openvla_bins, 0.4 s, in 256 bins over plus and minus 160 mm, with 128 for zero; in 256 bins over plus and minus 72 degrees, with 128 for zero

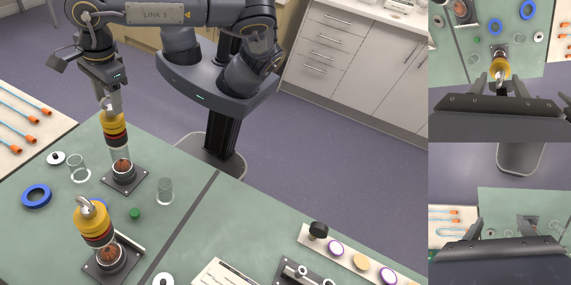R -346 -213 829, -12 65 75, 92 35 -16, 74. L -251 -96 637, -12 65 75, -76 -55 35, 56. Camera 762, 12 -66 -74

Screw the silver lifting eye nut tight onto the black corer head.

128 128 128 128 128 128 171 128 128 128 139 68 60 129
